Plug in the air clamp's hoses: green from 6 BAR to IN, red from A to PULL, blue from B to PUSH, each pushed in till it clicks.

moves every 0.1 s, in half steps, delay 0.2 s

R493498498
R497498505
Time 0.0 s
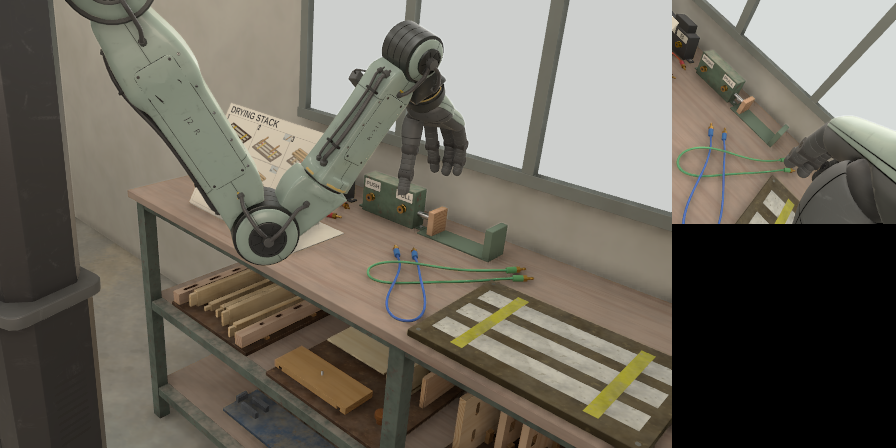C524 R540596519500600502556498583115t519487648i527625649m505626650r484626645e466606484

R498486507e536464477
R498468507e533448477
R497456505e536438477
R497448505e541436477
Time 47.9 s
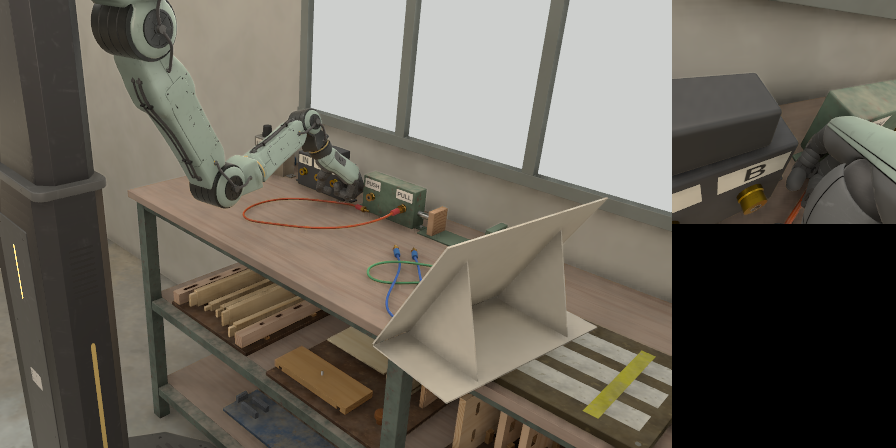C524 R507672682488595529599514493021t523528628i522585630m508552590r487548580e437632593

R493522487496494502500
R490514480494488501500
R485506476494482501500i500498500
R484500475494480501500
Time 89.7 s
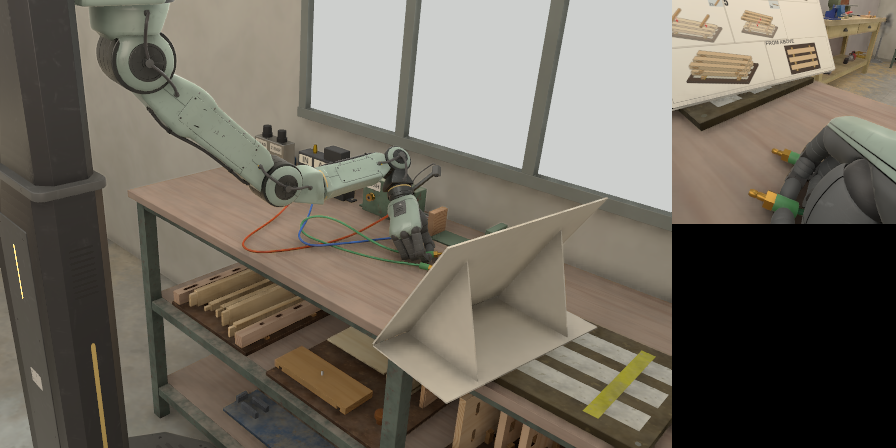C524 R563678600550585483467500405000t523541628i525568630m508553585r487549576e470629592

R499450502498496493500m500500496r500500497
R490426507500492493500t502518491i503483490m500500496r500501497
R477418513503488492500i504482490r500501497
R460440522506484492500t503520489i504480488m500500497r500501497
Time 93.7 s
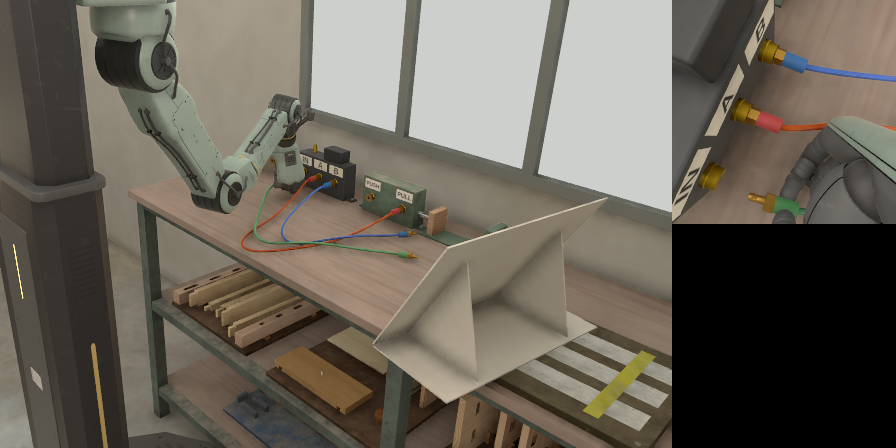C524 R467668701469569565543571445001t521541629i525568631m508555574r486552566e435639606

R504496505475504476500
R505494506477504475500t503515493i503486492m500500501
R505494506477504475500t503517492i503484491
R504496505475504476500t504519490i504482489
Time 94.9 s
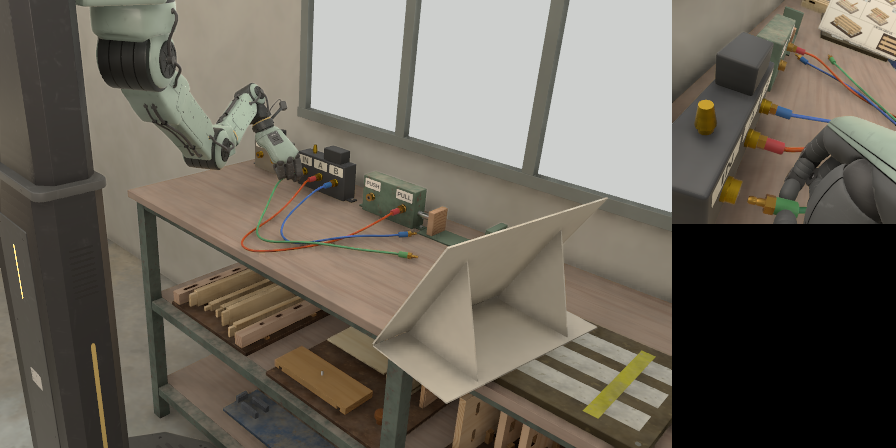C524 R472668703517596523559509419000t520541629i525567631m508554576r486552567e425623628

hold
Rr500499500
Rt503512495
hold
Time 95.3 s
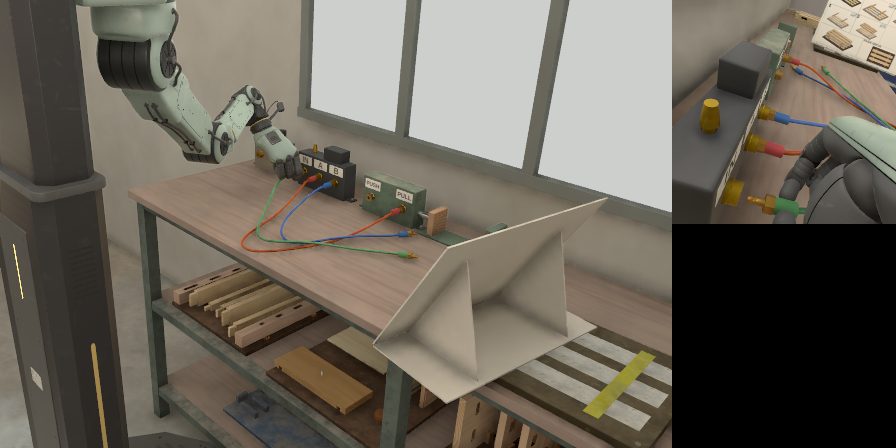C524 R473667703522596519558503419001t521541629i525568631m508554575r486552566e424620630

R502498501
R506496502499502502500
R506496502
R505498504499502502500
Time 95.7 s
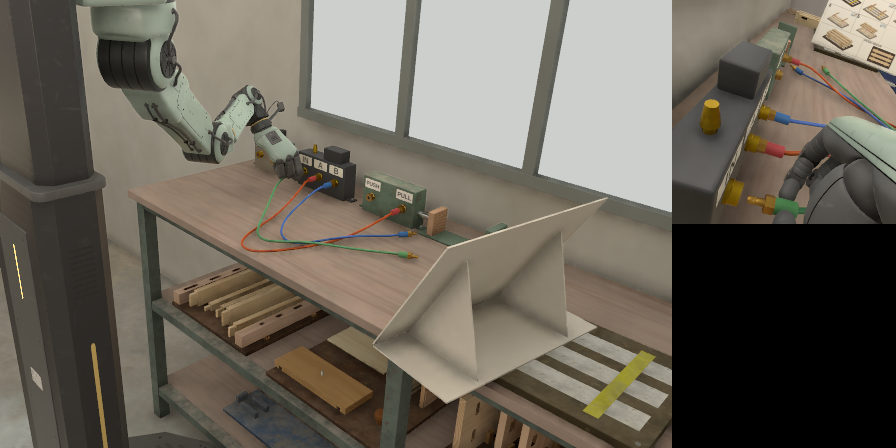C524 R473667703521596519558503419001t521541629i525568631m508554575r486551567e424620630

R504500505500504500500
R502498507502504501500
R504500508499502502500
R507498508499504502500
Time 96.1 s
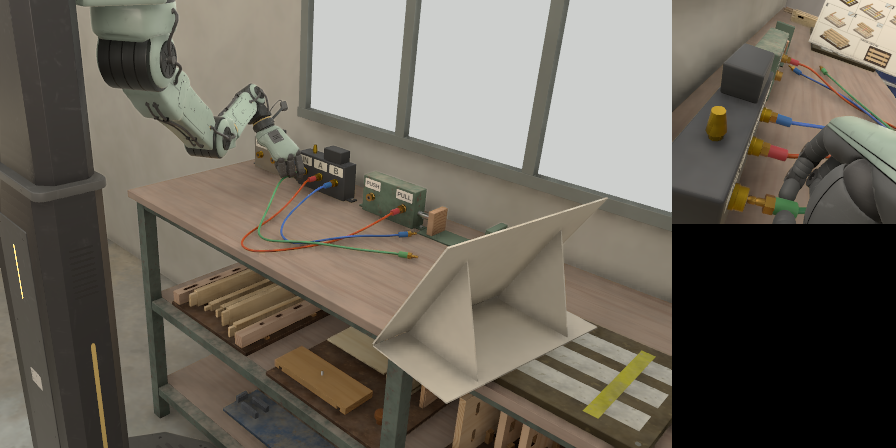C524 R474667704521596518556503417001t521541629i525568631m508554575r486551567e425617632

R507498508
R507500508m500500501
Rt504515493i502486492
Rt504517492i503484491
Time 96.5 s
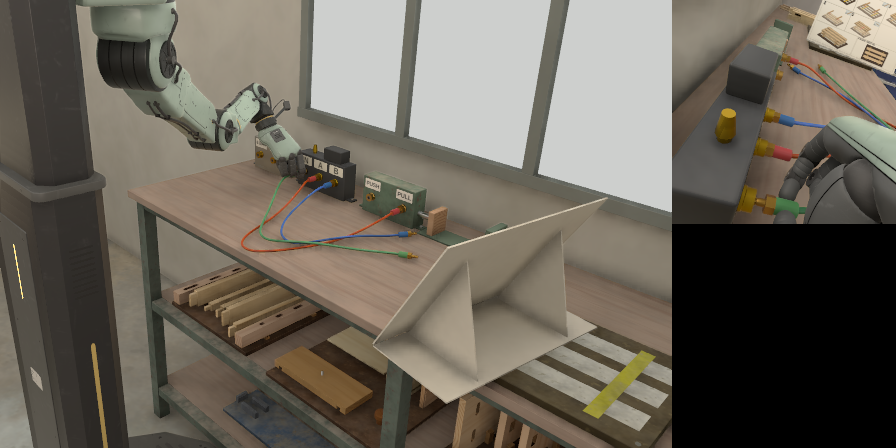C524 R475667705521596517554503416001t520541629i525568631m508554575r486551567e426612635

Rt504519490i503482489
R502500501t505521489i504481488
Rt506523487i505479486
R503500502500494500500
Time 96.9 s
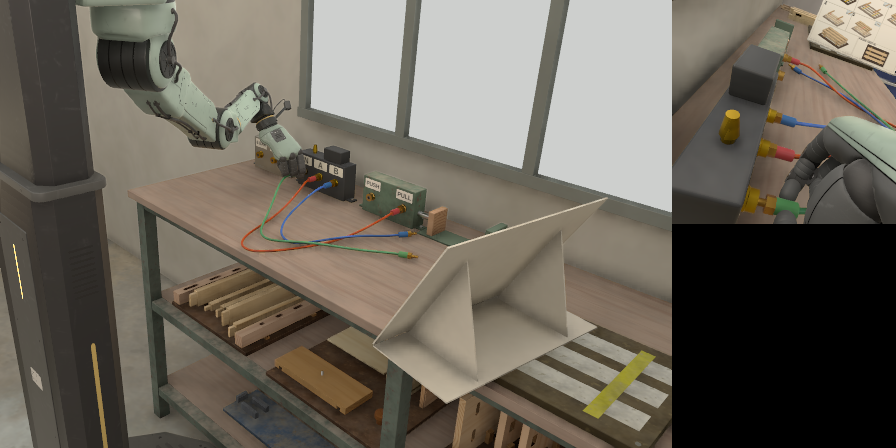C524 R475667706521596517554503416001t520541629i525567631m508554576r486551567e426612635

R504500505500486500500
R504500505500488500500
R505498506500498500500
R507500510
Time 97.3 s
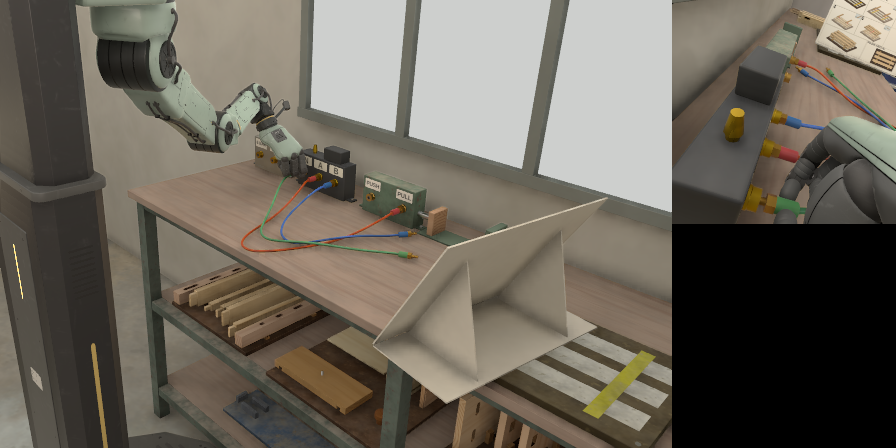C524 R476667706520596518559503419000t520542628i524568631m508554576r486551567e426614634

R509500512500502500500
R510500513
R510498513
R510500513
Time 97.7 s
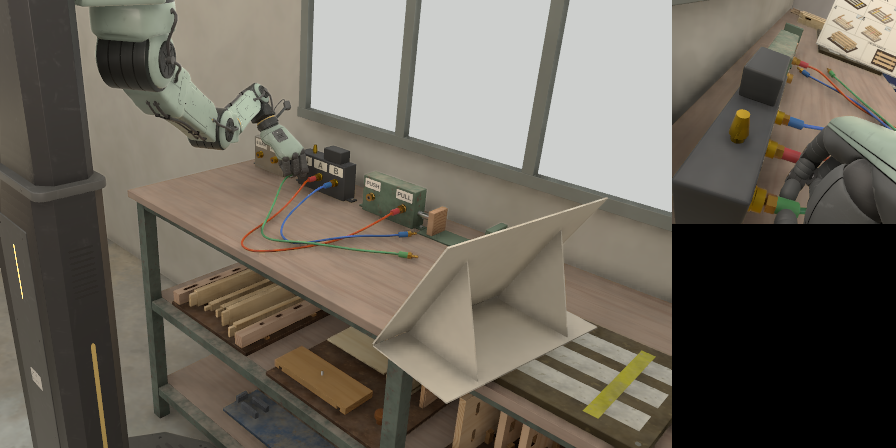C524 R477667707520596518558503419000t520542628i524568631m508554576r486551567e427612635

R512498514
hold
hold
hold
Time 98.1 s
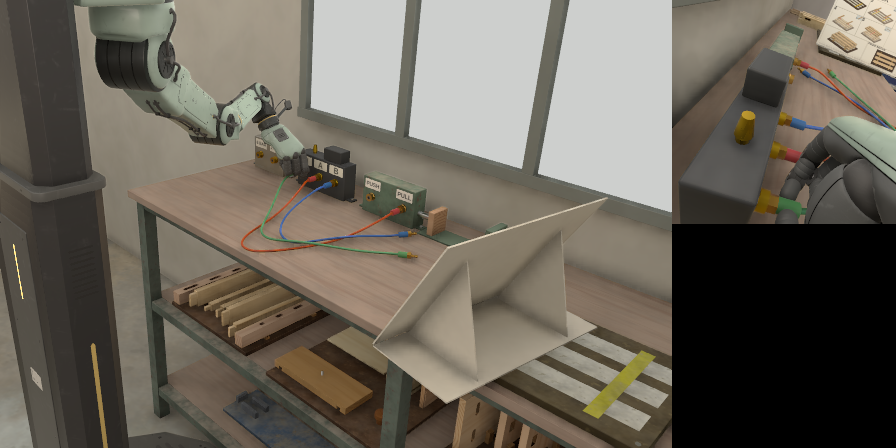C524 R477667708520596518558503418000t519542628i524568631m508554576r486551567e427610637

R505500506
R502500501
R500498500
R498498499
hold
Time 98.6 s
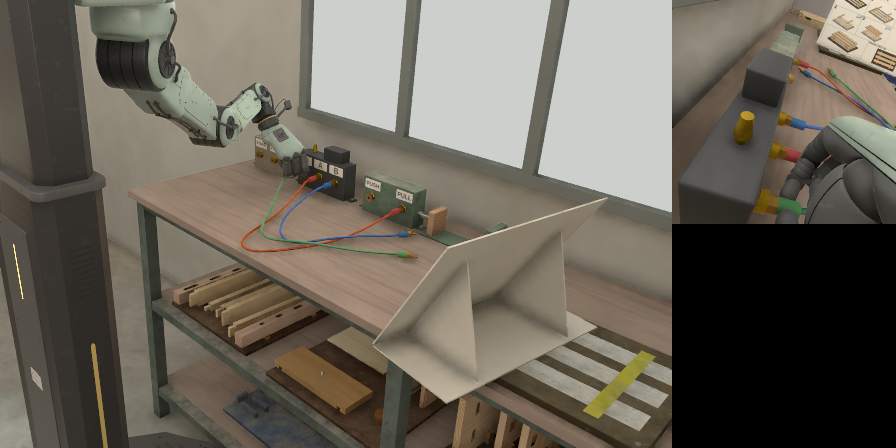C524 R477667707520596518558503419000t519542628i524568631m508554576r486551567e427611636

hold
Rt505519491i504482489m500500499r500501500
hold
Rt502510496i502490495
Rt500500499i500499500m500500501r500499500
R500498500i500500499m500500501
Rt500500499i500500499
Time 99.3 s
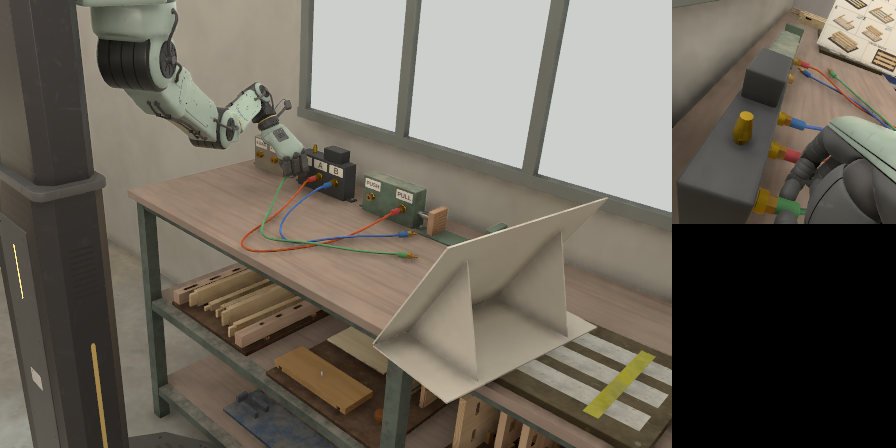C524 R477667707520596518558503419001t519541629i524568632m508554575r486552567e427612635

Rt501500499i500500499
Rt501499500i500500499
Rt501495500i500504499m500500501r500500501
Rt502491502i499510499m500499506r500498506
R500496497t502492500i499511499m500498509
R498490496t502497500i499506500m500498509r500499506
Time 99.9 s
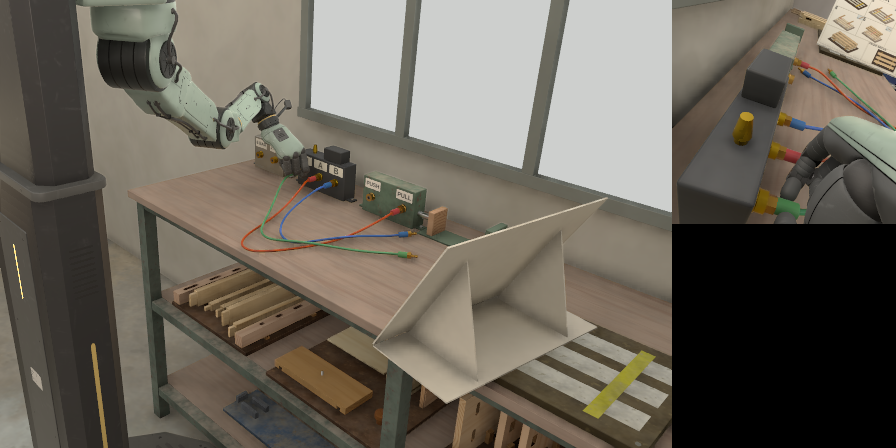C524 R477667707520596518558503419006t520537628i524572631m508554576r486551567e427612635

R496482495t501501499m500500507r500499507
R494472495i500499500m500500505r500499506
R492466494502496497500i500499500r500499505
R493464492506490489500
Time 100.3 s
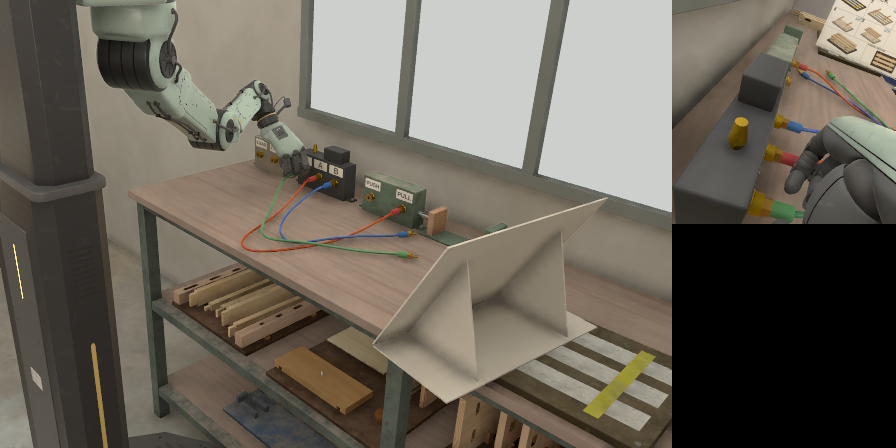C524 R476664706520596518558503419014t522533628i523580631m508552587r487549576e426613634

R493474492505492486500
R497488498
R500498500
hold
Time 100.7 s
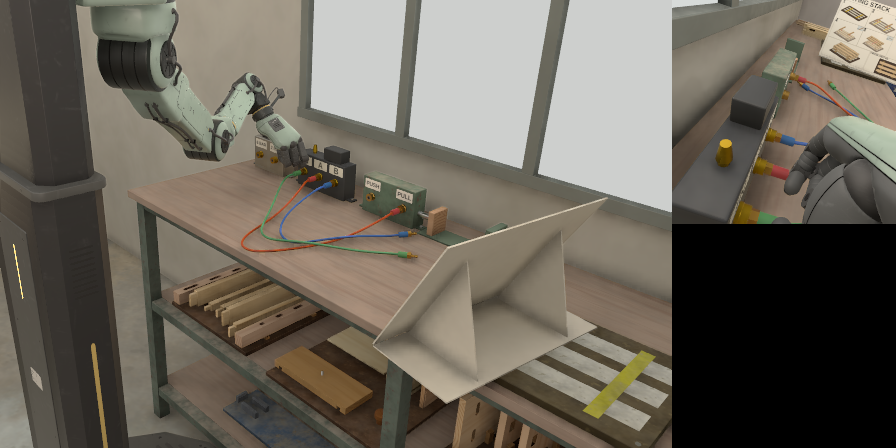C524 R475657705524594522562502422013t522533628i523579631m508552589r487548579e424619631

R501500498500498500500
hold
R500500500
R507502490502500497500
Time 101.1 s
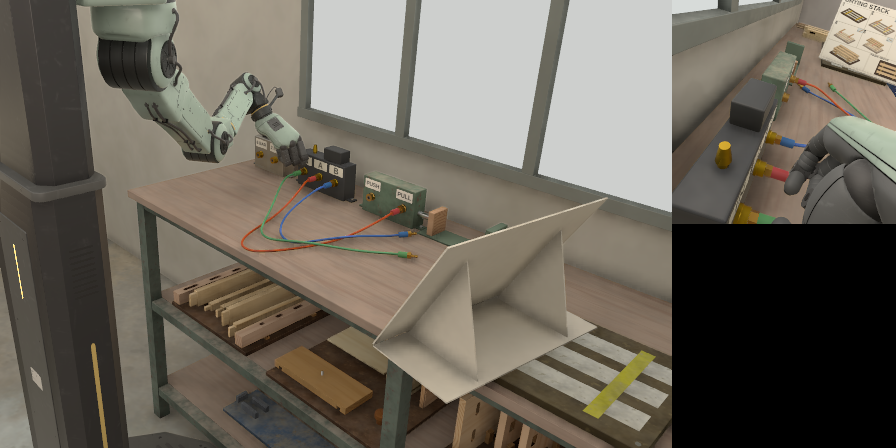C524 R475657705525594523563502422013t522533628i523579631m508552589r487548579e424620630

R519502472504500491500
R534504448507502488500
R548504431509506489500
R554506420507510490500
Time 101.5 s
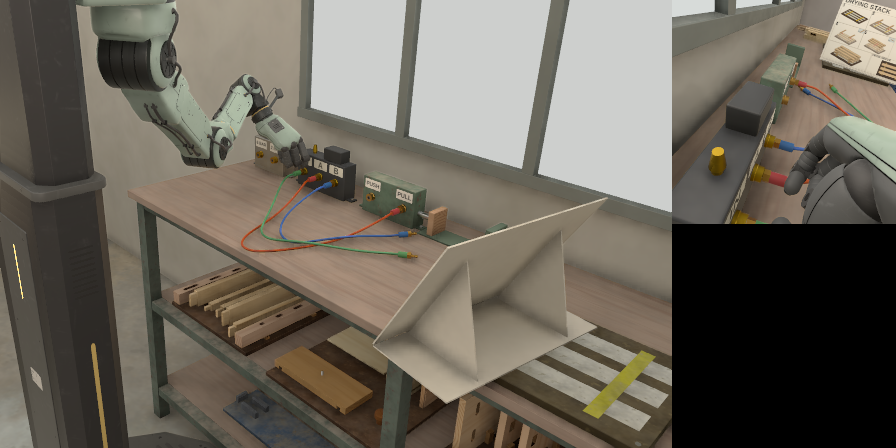C524 R478657701529592525563501422013t522533628i523579631m508552589r487548579e424627624

R556506417506514489500
R555506418504514491500
R556506420503516492500
R558506418503518492500
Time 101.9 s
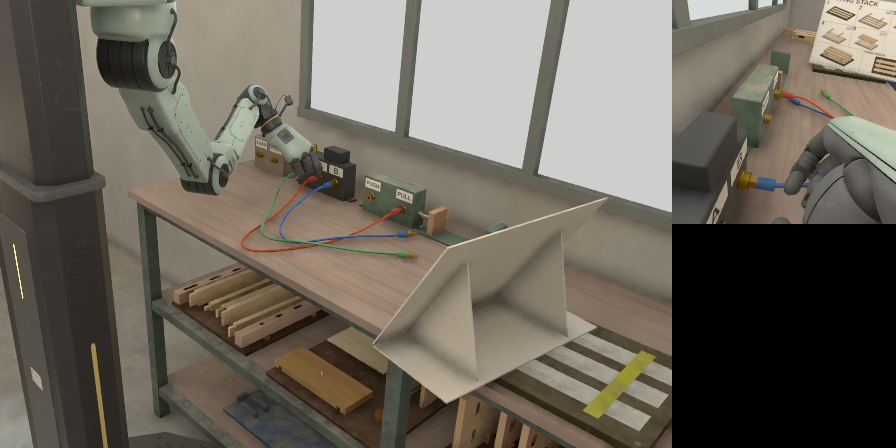C524 R489658686537589527558501418013t522533628i523579631m508552589r487548580e426636614

R558504418502518494500
R555506418502518494500
R555506418501518496500
R558504418501518496500
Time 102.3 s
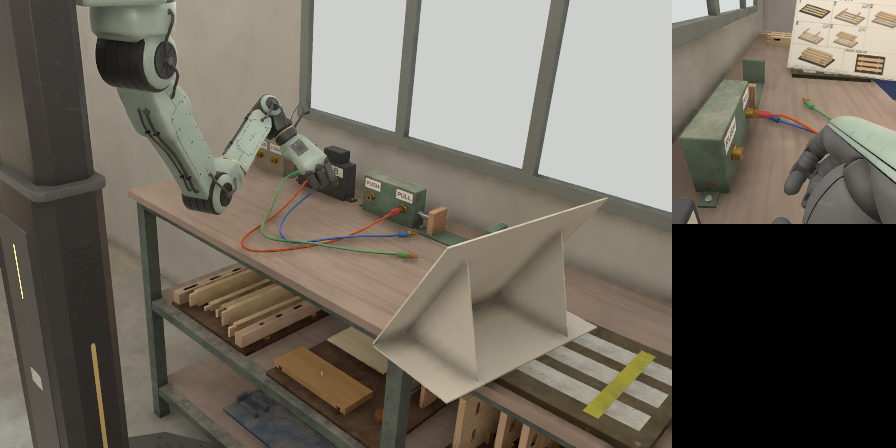C524 R502659668544586525548501412013t522533628i523579631m508552589r487548580e430642604

R556504420501520496500
R555506418498520496500
R556504420497520498500
R556506420498522499500
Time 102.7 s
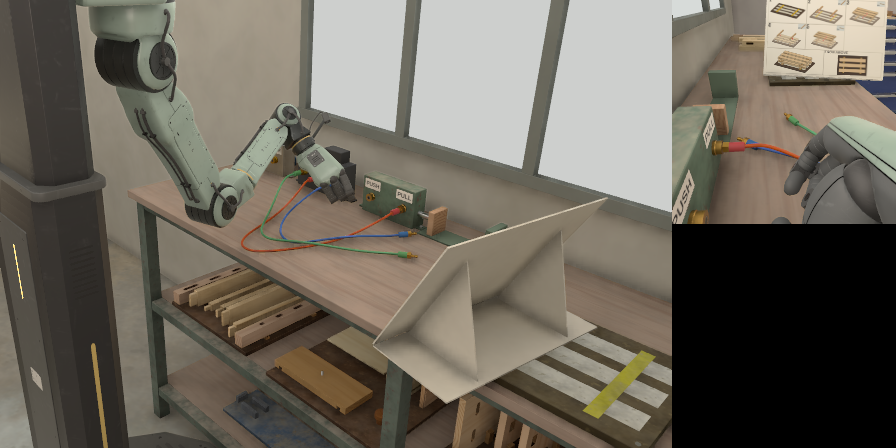C524 R514660649550584520535502406013t522533628i523579631m508552589r487548580e434646595

R555506418501522498500
R555504418498522499500
R556504420498524499500
R556504420500524500500
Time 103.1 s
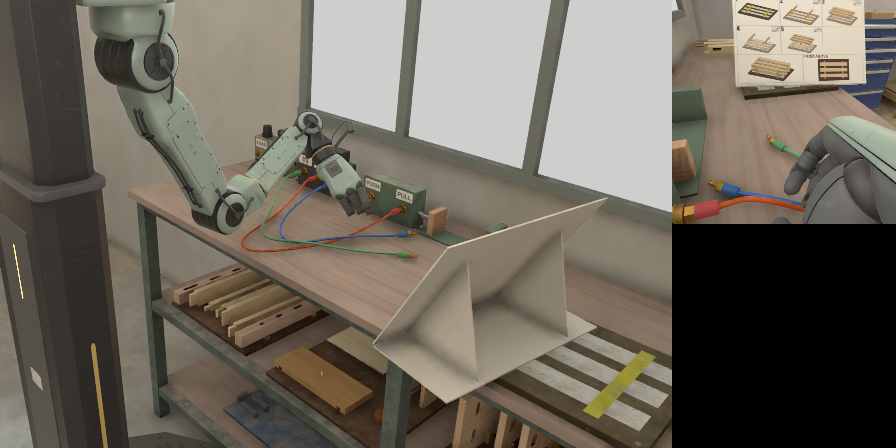C524 R527661631553584512520501402013t522533628i523579631m508552589r487548580e439647590

R556506420499524502500
R553508424499522502500
R547512432497520500500
R533522450497514500500
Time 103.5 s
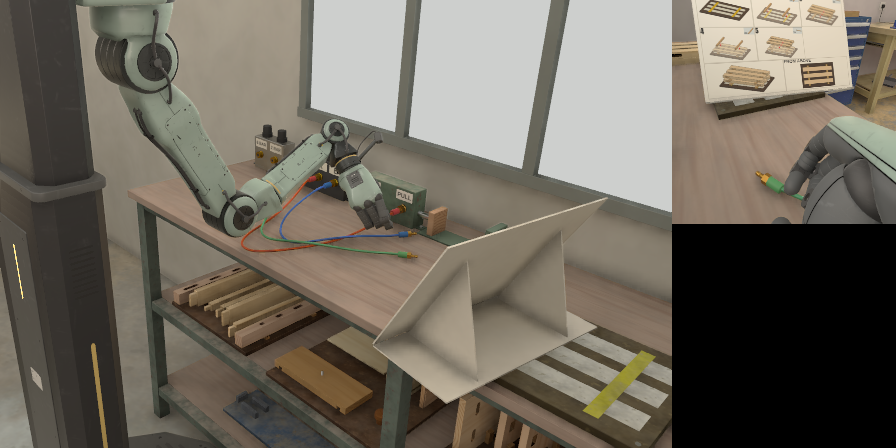C524 R541663610554584500500500400013t522533628i523579631m508552589r487548580e448645585

R517532475500508500500
R505528494
R500514500
hold
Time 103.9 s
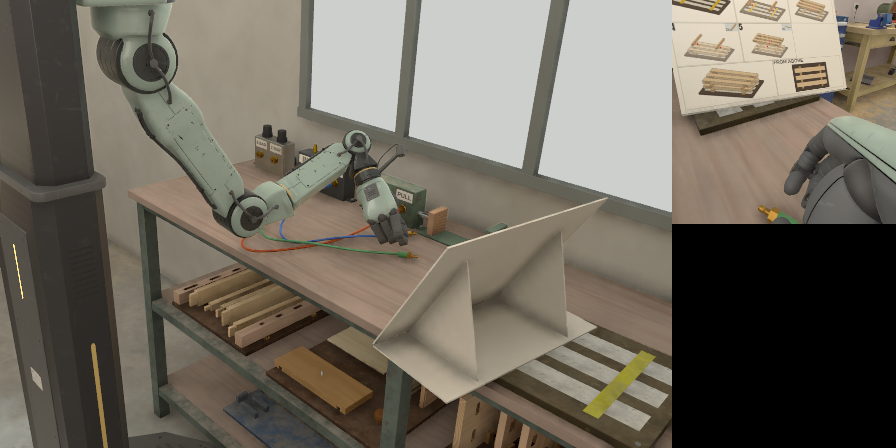C524 R547667601553585495491500400013t522533628i523579631m508552589r487548580e451645584

R500500500
hold
R499510494
R499528489
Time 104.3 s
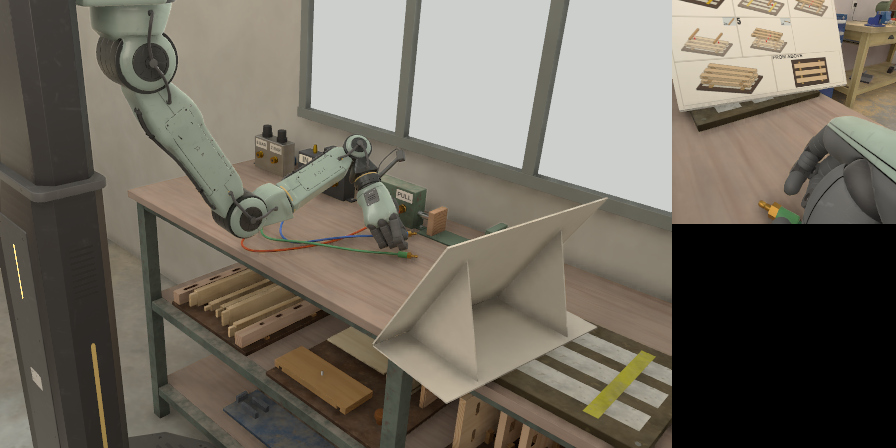C524 R547669601553585495491500400013t522533628i523579631m508552589r487548580e451645583

R499538489
R499536494
R498524499
R498510499
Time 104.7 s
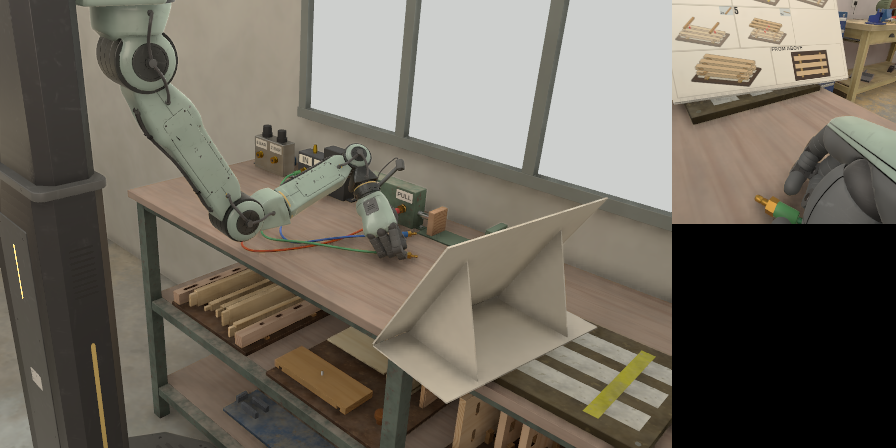C524 R547676599553585495491500400013t522533628i523579631m508552589r487548580e449646581

hold
Rt500501501
hold
R500502500t500503501i500497500
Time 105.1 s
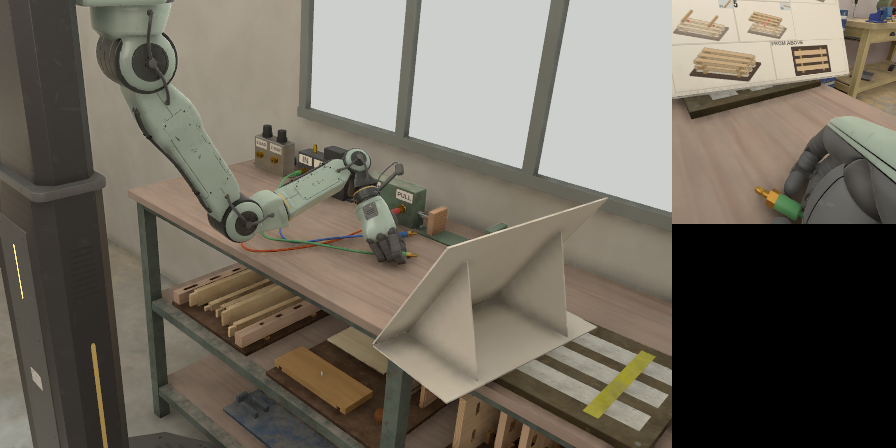C524 R547677599553585495491500400013t522533628i523579630m508552589r487548579e449646581

R500504500t500504500i501495500
Rt500504500
Ri501495500
Rt499502500i500495500
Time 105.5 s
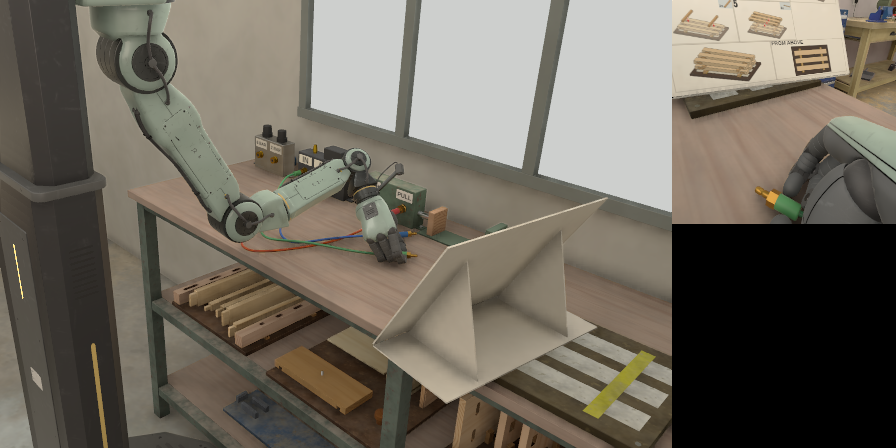C524 R547677599553585495491500400008t523536629i524575631m508552589r487548579e449646581

R500506500t499502500i500495500
Rt499502500i500495500
R500508500t499500500i500499500
Rt500507497i502492496m500500499r500500499
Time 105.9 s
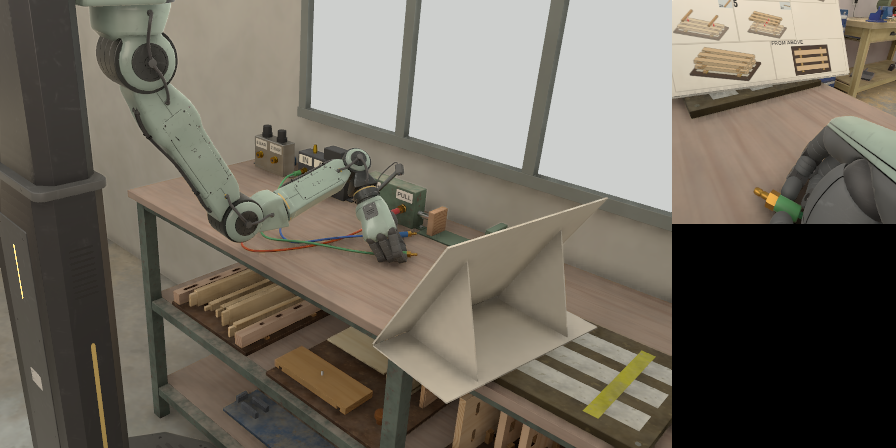C524 R547677599553585495491500400004t523538629i524571631m508552589r486548580e449646581

R500510500t501516492i503485491m500500496r500500497
Rt502522489i504479487r500500496
Rt502522489m500500496
R502508501498502499500m500500496r500500496
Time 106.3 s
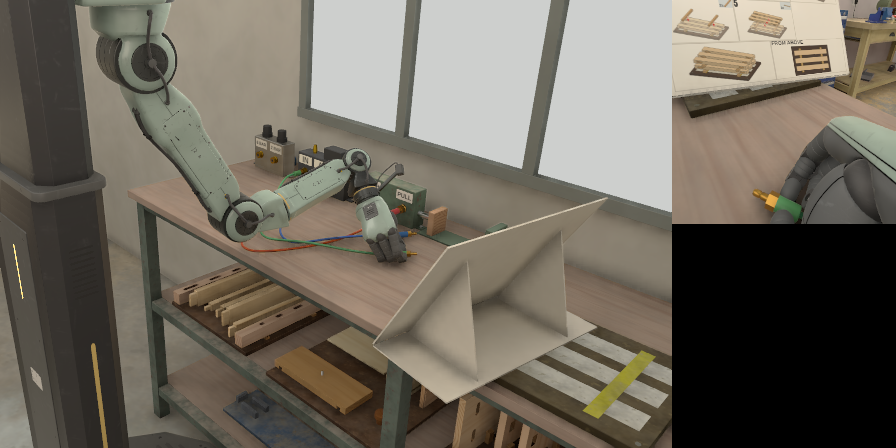C524 R547678599553585495491500400001t523540628i525567630m508552587r486548578e449646581

Rm500500496
R500508500m500500496r500500497
R498502499i503480488m500500496r500501497
R500476500500498497500
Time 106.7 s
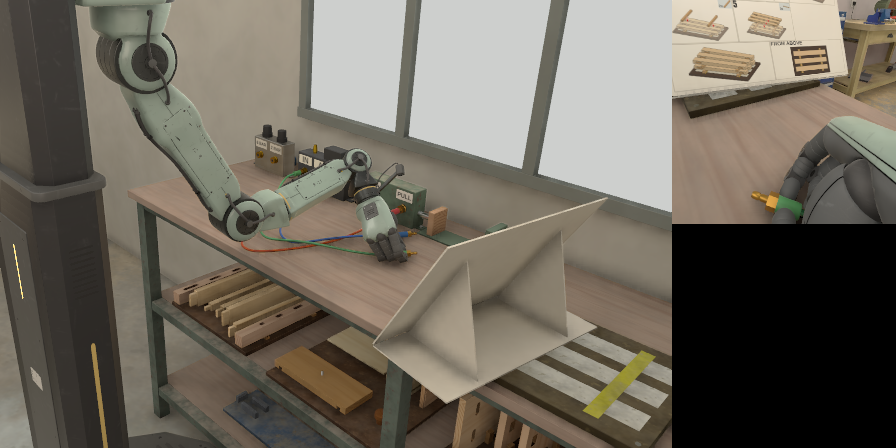C524 R547678599553585494490499401000t522541627i526567630m508552581r486549574e449646582

R500442500499496494500t503521490m500500497r500501497
R498414503500494493500t504519491i503481489m500501497r500501497
R491406508500492493500t504516493i503484491r500501497
R476416525503488492500t504518491i503482489m500502498
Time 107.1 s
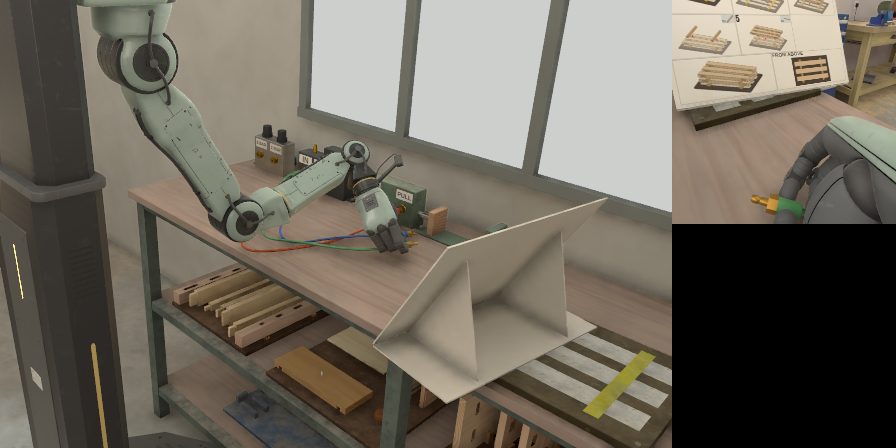C524 R547666599556583496493500400000t520541627i525567630m508552577r486550570e449646582

R459432544508482493500t504521490i504481488r500501498
R443458562512480494500t505522489i505480487r500501499
R435482571514480495500r500501499
R433496575515480497500
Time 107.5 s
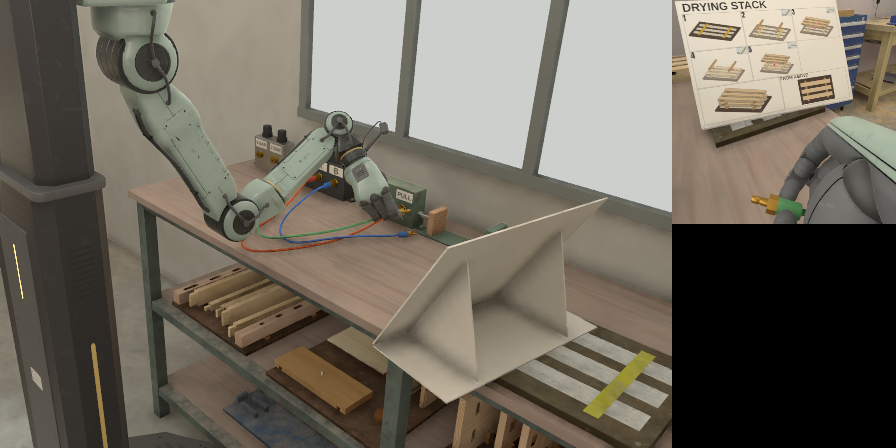C524 R539651609559580508505506400001t520541628i525567630m508554575r486551567e444648583

R433502575515480497500
R435502576516480499500
R435502576517480501500
R433502575516480502500
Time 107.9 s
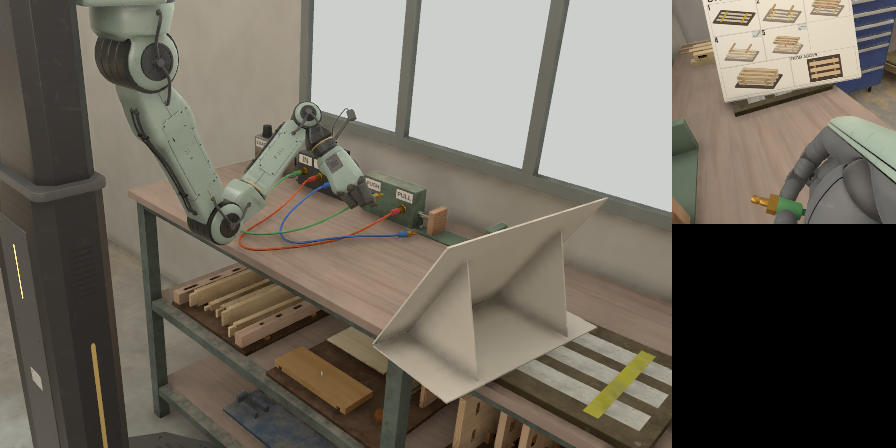C524 R524651626559577526520517404001t520541628i525567630m508554575r486552567e435650584

R433502575515480504500
R434500573516482505500
R435502576517482508500
R435502576517482508500
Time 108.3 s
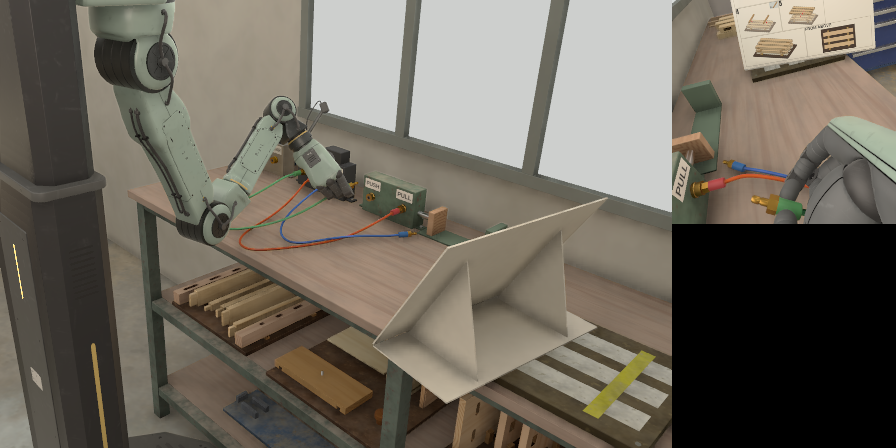C524 R509651643553574542533528410001t520541628i525567630m508554575r486552567e429651585

R435500576516482509500
R433500575514482511500
R435500576514482511500
R436502574513482513500
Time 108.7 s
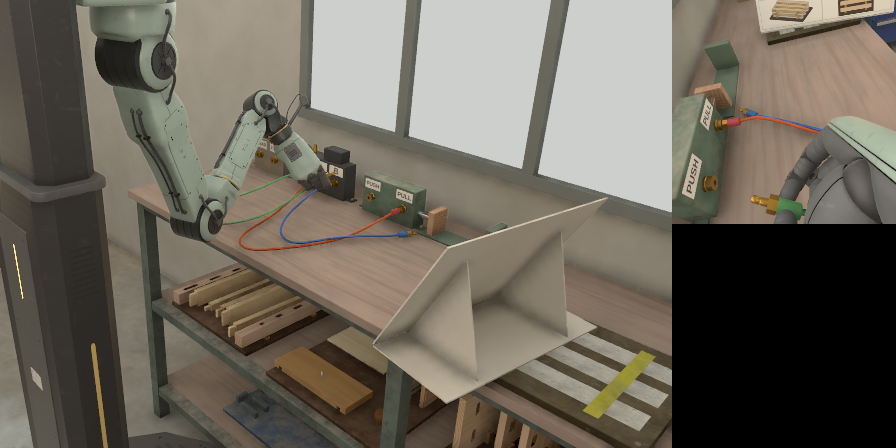C524 R493651660542571557542540419001t520541628i525567630m508554575r486552567e426651588

R435500576512484514500
R435500576511484516500
R434500573508484516500
R434500573507484518500
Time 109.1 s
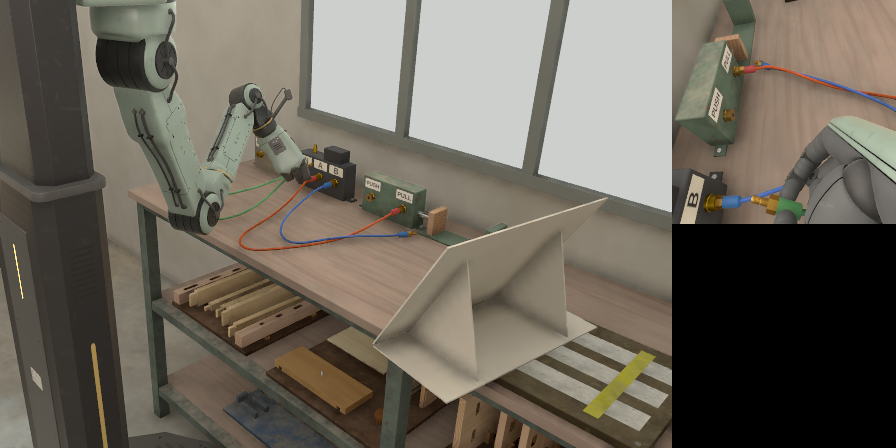C524 R478651678528569567547551428001t520541628i525567630m508554575r486552567e423648594

R435500576507484518500
R435500576507484518500
R433500575507484518500
R436500574505484516500
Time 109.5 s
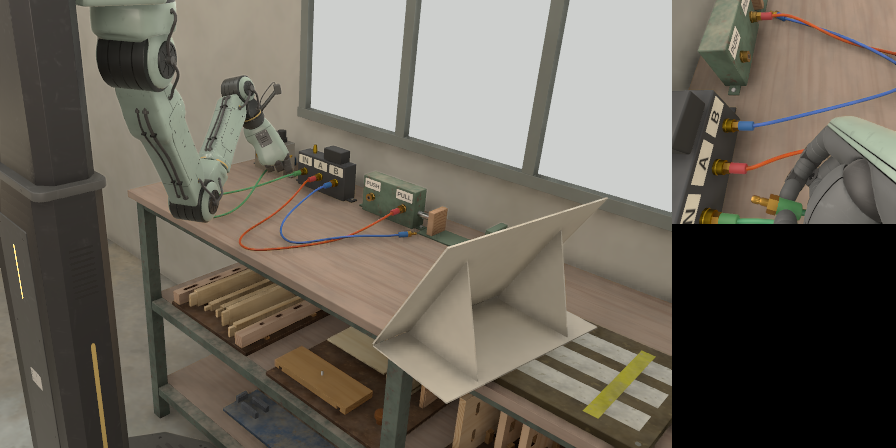C524 R463651695511568573548560436001t520541628i525567630m508554575r486552567e422644603

R435500576503484515500
R435498576503484515500
R435500576502484517500
R435500576502484517500
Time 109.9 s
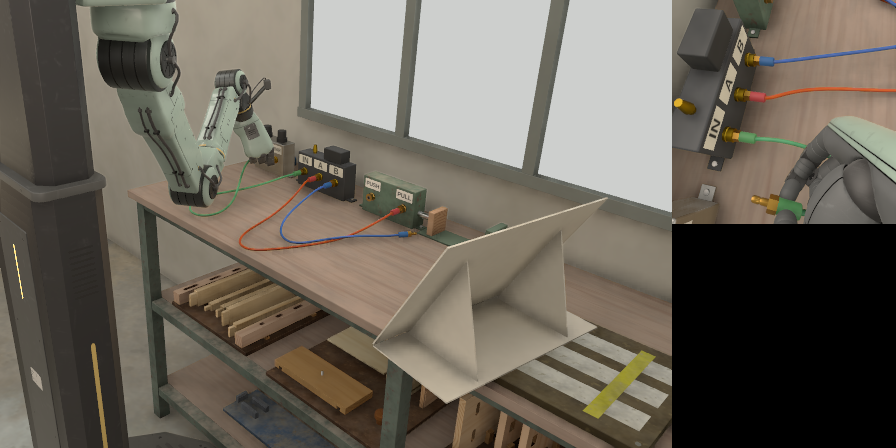C524 R447651711495566575547568444001t520541628i525567630m508554575r486552567e420638612

R437504575503484515500
R443516577503484515500
R454532573502486514500
R479552554503492510500
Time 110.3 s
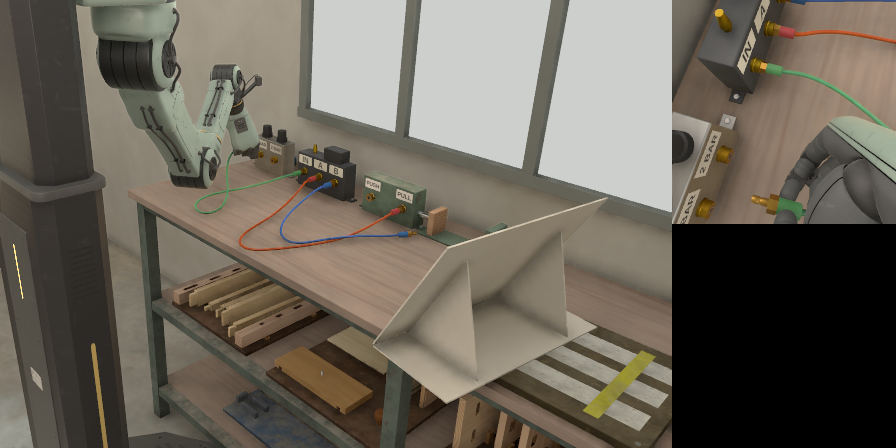C524 R432652728478563574545574450001t520541628i525567630m508554575r486552567e418630622

R503564535502496504500
R514558521
R514544511
R510524503
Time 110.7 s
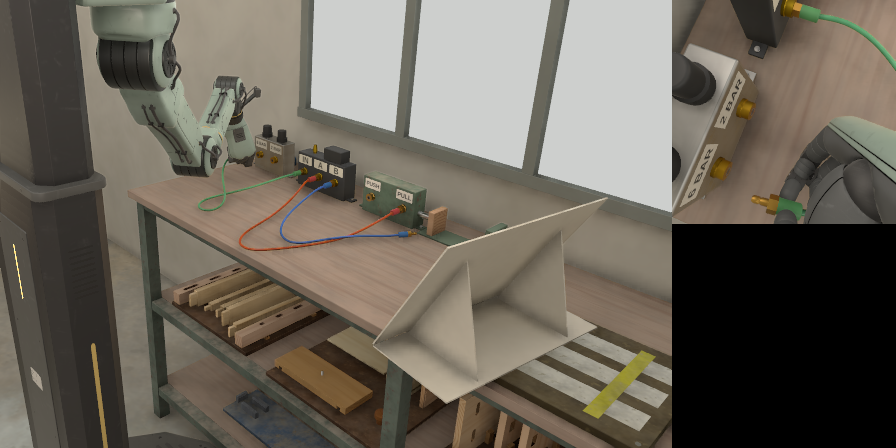C524 R430664738472562574544576453001t520541628i525567630m508554575r486552567e418627625

hold
Rt504520490i504481488
Rt504516493i503484491m500500499r500501499
R503500502500502500500t503512495i502488494
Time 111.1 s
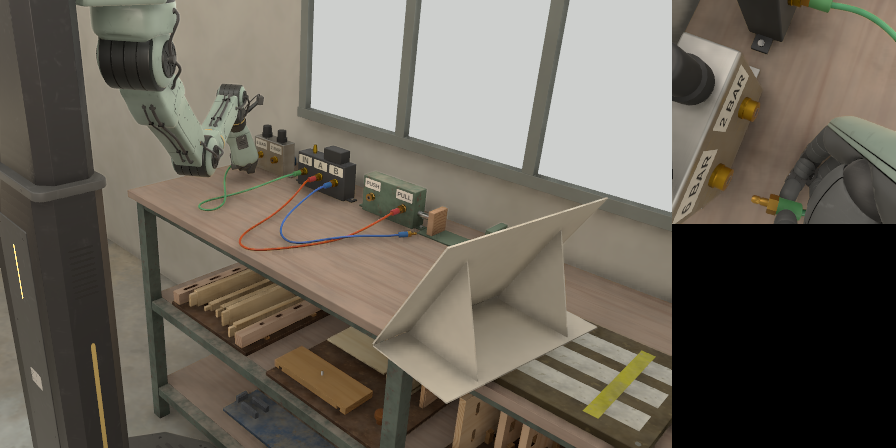C524 R431667738473562574544576453001t520541628i525567630m508554575r486552567e419627625

R511498509498508503500t504510496i502489495
R517496513496512505500
R517496513496514505500i502489494m500500501r500499501
R516498509495512504500
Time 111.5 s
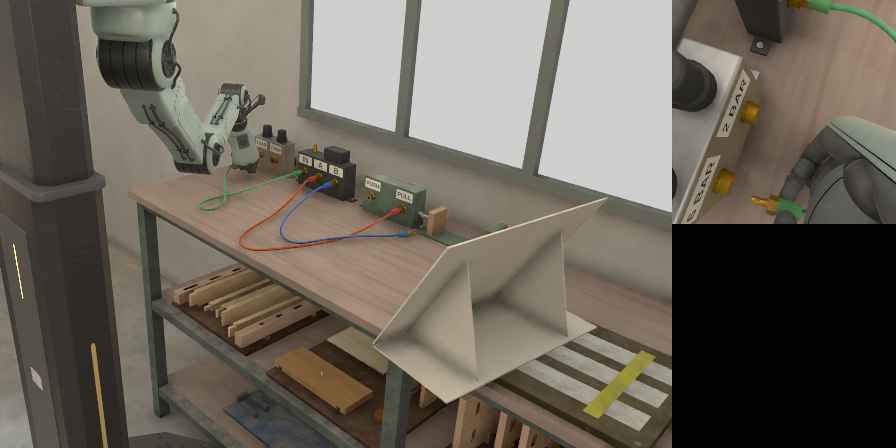C524 R433667740475562574541576450001t520540628i525567631m508554574r486553566e419625626

R509496504
hold
hold
hold
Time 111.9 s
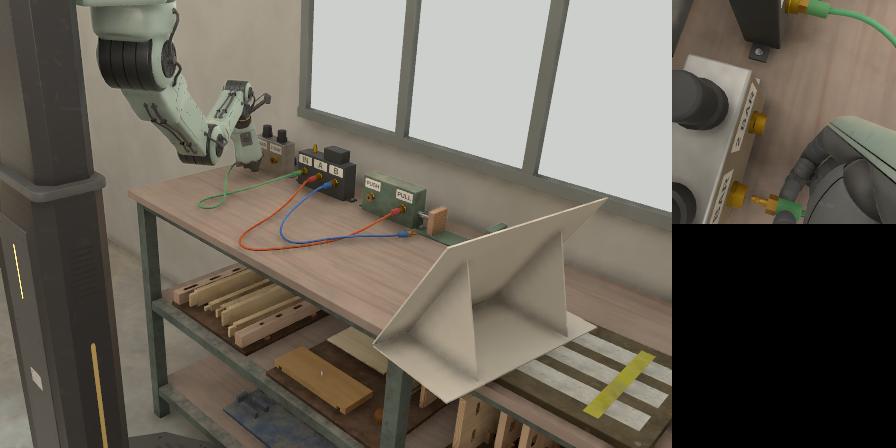C524 R435667741478564574536576446001t521540628i524567631m508554575r486552567e421621630

R502500504
R505500506503498500500
R507500508504498498500
R506500505
R506498505501498498500
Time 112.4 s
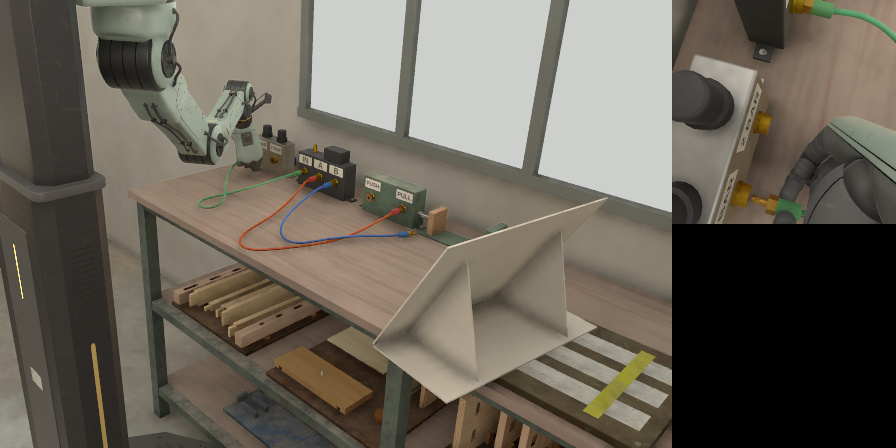C524 R436667742478563575538576447001t521540628i524567631m508554575r486552567e421621630

R508500506
R507502508
R507500508t503513495i502488493
R506500505t503515494i503486492
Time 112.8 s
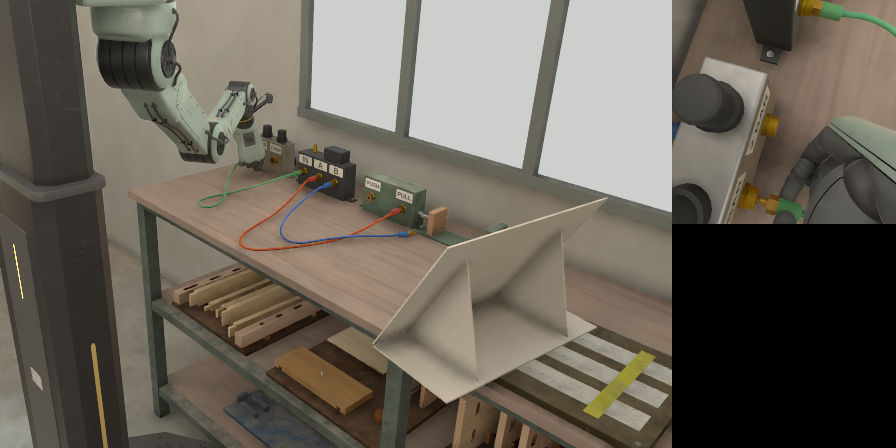C524 R437667744477562575539576448001t520540628i524567631m508554575r486552567e422620631

Rt504517492i504484490
Rt505519491i504482489
Rt505521489i504480487
Rt505523488i505478486
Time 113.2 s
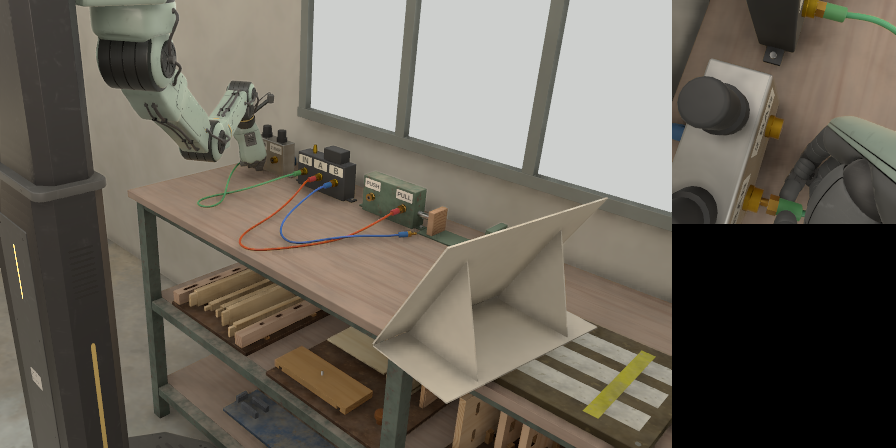C524 R438667744478562575539576448001t520541628i524567631m508554575r486552567e422619631

R505500506
R509498512
R509498512
R510498513
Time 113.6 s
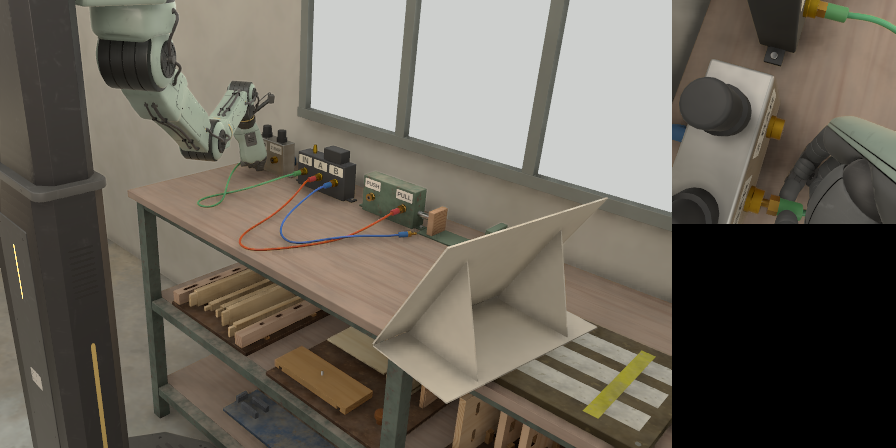C524 R438667744478563575538576448000t519541628i525567631m508554575r486552567e422619631

R512498514
R512498517
R512498517
R512498514
